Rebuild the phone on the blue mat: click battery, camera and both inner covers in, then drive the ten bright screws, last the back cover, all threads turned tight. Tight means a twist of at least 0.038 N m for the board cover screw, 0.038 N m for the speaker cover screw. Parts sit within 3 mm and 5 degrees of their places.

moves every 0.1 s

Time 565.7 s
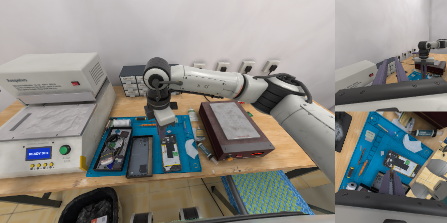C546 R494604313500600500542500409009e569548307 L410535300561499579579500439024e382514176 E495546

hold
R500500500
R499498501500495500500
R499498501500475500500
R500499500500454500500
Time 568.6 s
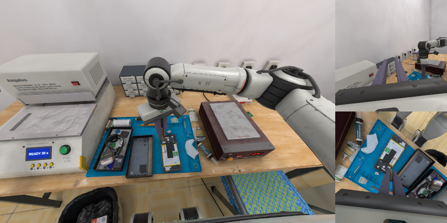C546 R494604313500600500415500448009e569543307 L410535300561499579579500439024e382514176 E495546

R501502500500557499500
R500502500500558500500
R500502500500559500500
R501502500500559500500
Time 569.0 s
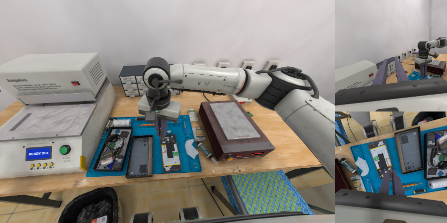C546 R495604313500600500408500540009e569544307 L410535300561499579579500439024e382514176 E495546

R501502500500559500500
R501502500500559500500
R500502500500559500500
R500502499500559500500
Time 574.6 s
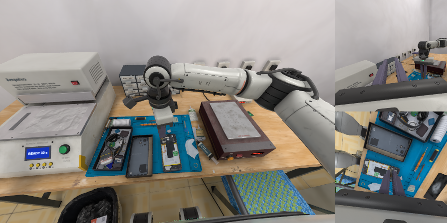C546 R495603313500600500483500599009e569544307 L410534300561499579579500439024e383514176 E495546

R500502500500560500500
R500502500500560500500
R500502499500560500500
R500502499500560500500
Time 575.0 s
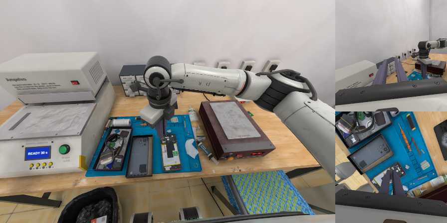C546 R495603313500600500558500582009e569545307 L410534300561499579579500439024e383514176 E495546

R500502500500559500500
R500502500499559500500
R500502500499560500500
R500502499500560500500e499508499
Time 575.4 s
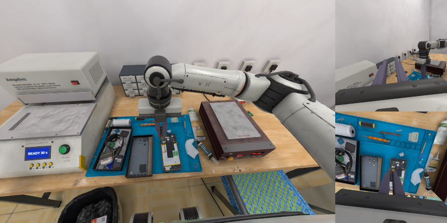C546 R495603313499600500600501495009e569546307 L410534300561499579579500439024e383514176 E495546

R500502499500560499500
R499502500500559499500
R500502500499559500500
R500502500500556500500
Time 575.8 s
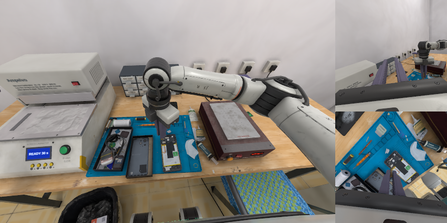C546 R494604313500600500560500420009e568549307 L410535300561499579579500439024e382514176 E495546

R500502500500535500500
hold
R500502500499503500500
hold
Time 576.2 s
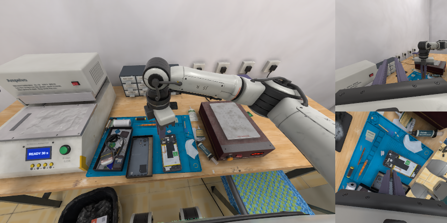C546 R494604313500600500542500409009e568550307 L410535300561499579579500439024e382514176 E495546

hold
R500500500500500500500
R499498500500496500500
R500498500500476500500
R500499500500454500500
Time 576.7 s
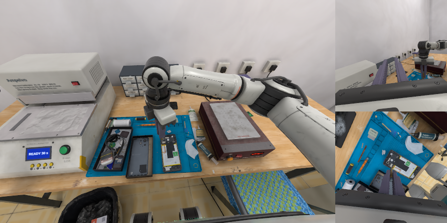C546 R494603313500600500556500417009e568549307 L410535300561499579579500439024e382514176 E495546

R500500500500444500500
R501500500500442500500
R501500500500441500500
R501500500500441501500
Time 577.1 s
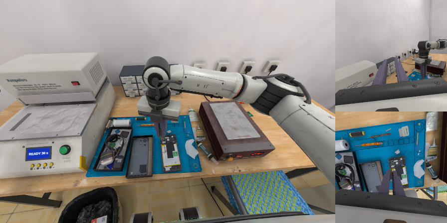C546 R494603313500600500599500490009e568548307 L410535300561499579579500439024e382514176 E495546

R500500500500442501500
R500500500500442500500
R500500500500441500500
R500500501500441500500
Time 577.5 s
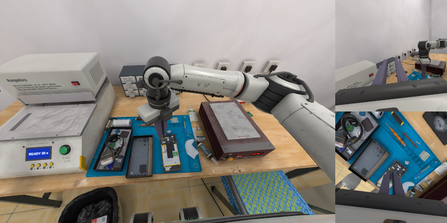C546 R494603313500600500570500571009e569546307 L410535300561499579579500439024e382514176 E495546

R501500501500442500500
R501500500500442500500
R500500500500442500500
R500500500500442500500
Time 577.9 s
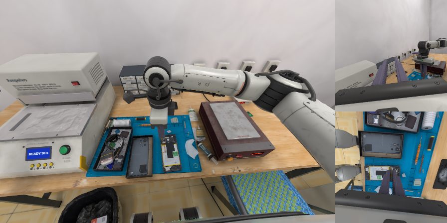C546 R495603313500600500489500599009e569545307 L410535300561499579579500439024e382514176 E495546

R499500501500441500500
R499500501500441500500
R500499500500442500500
R500499500500442500500
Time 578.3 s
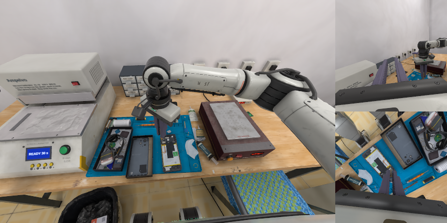C546 R494603313500600500422500563009e569544307 L410535300561499579579500439024e382514176 E495546

R500500500500441500500
R499501500500441500500
R499500500500442500500
R500500500500446500500
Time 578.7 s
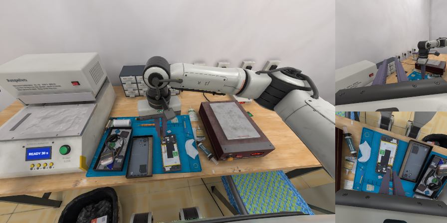C546 R494603313500600500405500469009e569544307 L410535300561499579579500439024e382514176 E495546

R500502499500466500500
R501503499500492500500
R501502500500523500500
R501502500500547500500
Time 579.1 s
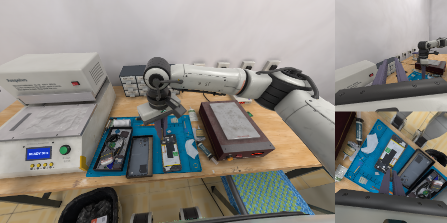C546 R494604313500600500415500448009e569544307 L410535300561499579579500439024e382514176 E495546

R500502500500557500500
R501502500500559500500
R501502500500560500500
R501502500500560500500
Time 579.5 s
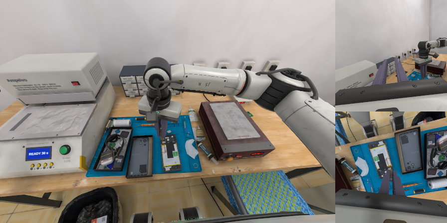C546 R495604313500600500408500539009e569544307 L410535300561499579579500439024e382514176 E495546

R501502500499559500500
R501502500499559500500
R501502500500560499500
R501502499500560499500
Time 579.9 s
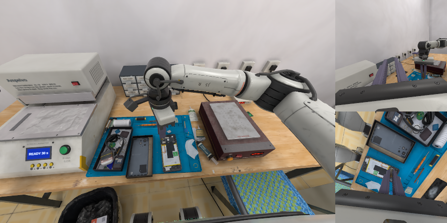C546 R495604313500600500473500596009e569545307 L410535300561499579579500439024e382514176 E495546

R501502499500560500500
R501502500500559500500
R500502500499559500500
R500502499499560499500
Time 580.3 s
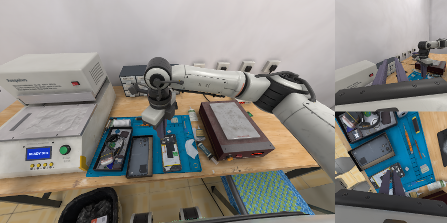C546 R495604313499600500548500588009e569546307 L410535300561499579579500439024e382514176 E495546

R500502499500560499500
R500502499500559500500e500508499
R500502499500559500500
R500502500499560500500
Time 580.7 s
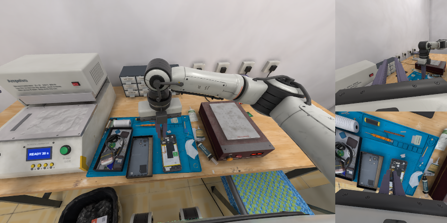C546 R494604313499600500600501507009e569549307 L410535300561499579579500439024e382514176 E495546

R500502500499560500500
R499501500500559500500e501492501
R499501500500559499500
R500502500499556500500
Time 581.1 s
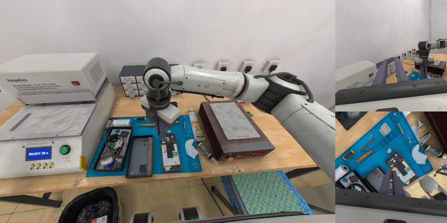C546 R494604313500600500568500426009e569547307 L410535300561499579579500439024e382514176 E495546

R500502500499535500500
hold
hold
R500501499500500500500
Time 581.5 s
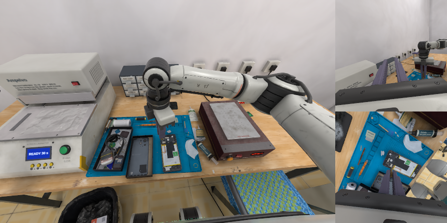C546 R494604313500600500542500409009e568547307 L410535300561499579579500439024e382514176 E495546

hold
hold
R500500500
R500498500500496500500
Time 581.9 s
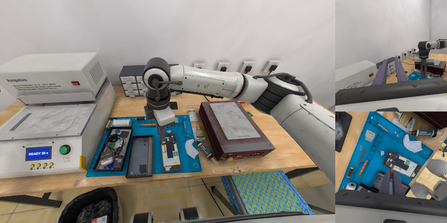C546 R494604313500600500543500410009e568547307 L410535300561499579579500439024e382514176 E495546

R500498500500475500500
R500499500500453500500
R500500500500444500500
R500500500500442500500
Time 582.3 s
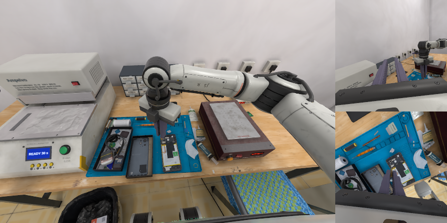C546 R494603313500600500591500458009e568546307 L410535300561499579579500439024e382514176 E495546

R501500500500442500500
R501500500500442500500
R501500500500441500500
R500500500500441500500
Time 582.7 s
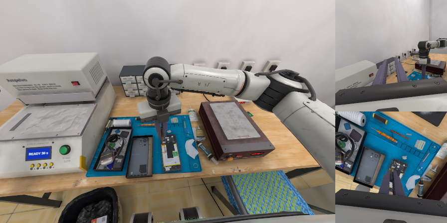C546 R495603313500600500594500534009e569545307 L410535300561499579579500439024e382514176 E495546

R500500501500442500500
R500499501500442500500
R500499501500442500500
R500500500500441500500
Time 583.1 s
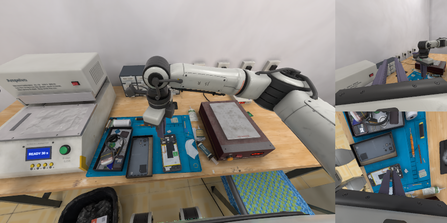C546 R495603313500600500523500597009e569544307 L410535300561499579579500439024e382514176 E495546

R500501500500441500500
R500500500500442500500
R500500501500442500500
R500500501500441500500
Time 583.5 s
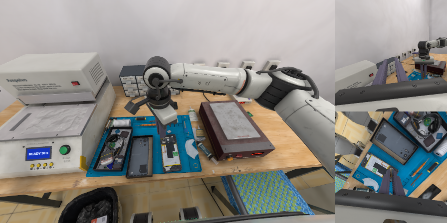C546 R495603313500600500438500579009e569544307 L410535300561499579579500439024e382514176 E495546

R500500500500441500500
R500500500500442500500
R499500500500442499500
R499500500500442499500
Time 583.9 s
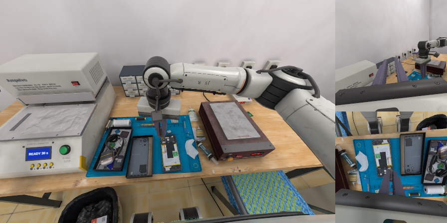C546 R494603313500600500400500502009e569543307 L410535300561499579579500439024e382514176 E495546

R499500500500442500500
R500500500500445500500
R501501499500466500500
R501503499500493500500
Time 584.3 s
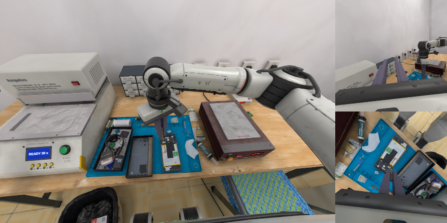C546 R494603313500600500418500443009e569543307 L410535300561499579579500439024e382514176 E495546

R500503500500523500500
R500502500500546500500
R501502500500557500500
R501502500500559500500
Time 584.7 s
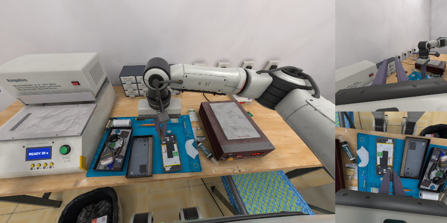C546 R494604313500600501400500496009e569543307 L410535300561499579579500439024e382514176 E495546

R501502500499560500500
R501502500499560500500
R501502500500559500500
R500502500500559500500
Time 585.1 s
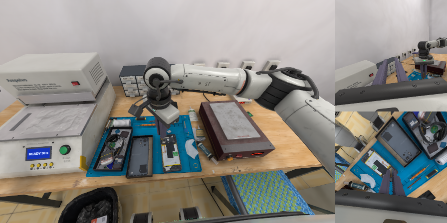C546 R495604313500600500434500575009e569544307 L410535300561499579579500439024e382514176 E495546

R500502499500560500500
R500502499500560500500
R500502499500559500500
R501502500500559500500
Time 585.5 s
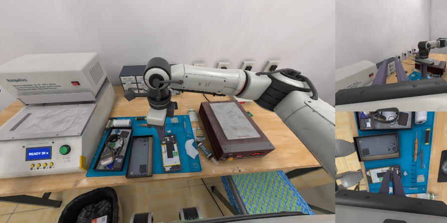C546 R495604313500600500527500596009e569545307 L410535300561499579579500439024e382514176 E495546

R500502500500560500500
R500502499500560500500
R500502499500559500500
R500502500499559500500
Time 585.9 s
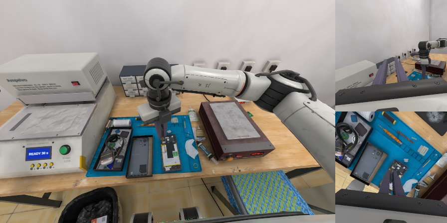C546 R495604313500600500592500539009e569546307 L410535300561499579579500439024e382514176 E495546

R500502500499560500500
R500502499500560500500
R500502499500559499500
R500502500499559500500
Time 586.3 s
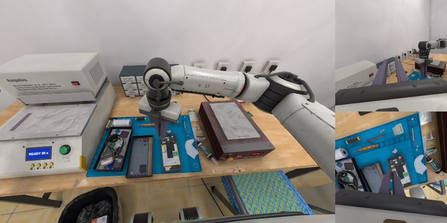C546 R494604313500600500593501463009e569547307 L410535300561499579579500439024e382514176 E495546

R500502500499560500500
R500502500500556500500
R500502500500535499500
hold
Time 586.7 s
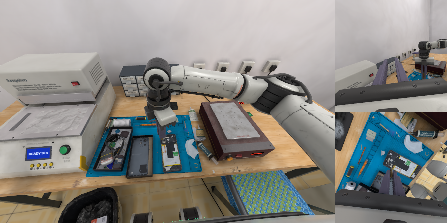C546 R494604313500600500543500410009e569548307 L410535300561499579579500439024e382514176 E495546

R500502500500503500500
hold
hold
R500500500
R499498500499496500500
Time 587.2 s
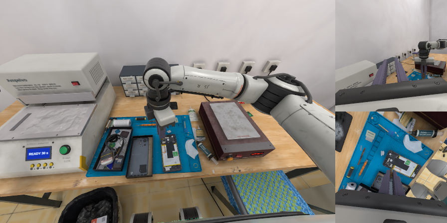C546 R494604313500600501542501409009e569548307 L410535300561499579579500439024e382514176 E495546

R499498500500476500500
R500499500500454500500
R501500500500444500500
R501500500500442500500
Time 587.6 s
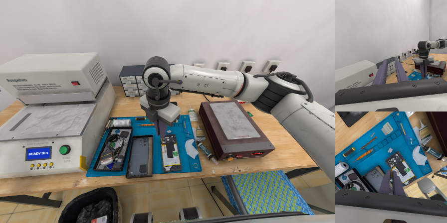C546 R494603313500600500585500448009e568546307 L410535300561499579579500439024e382514176 E495546

R501500500500442500500
R500500500500441500500
R500500500500441500500
R500500500500442500500
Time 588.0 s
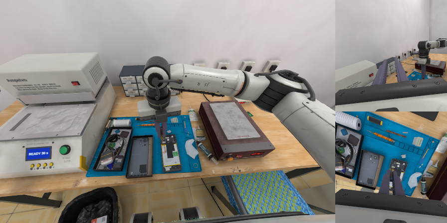C546 R494603313500600500597500523009e569545307 L410535300561499579579500439024e382514176 E495546

R501500501500442500500
R501500501500442501500
R500500501500442501500
R500500500500441500500
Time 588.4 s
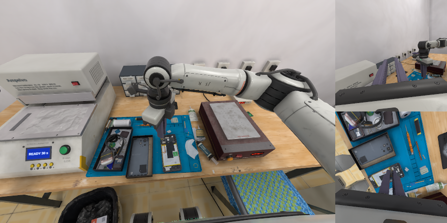C546 R495603313500600500544500590009e569545307 L410535300561499579579500439024e382514176 E495546

R500500500500441499500
R500500500500442500500
R500500500500442500500
R500500501500441500500
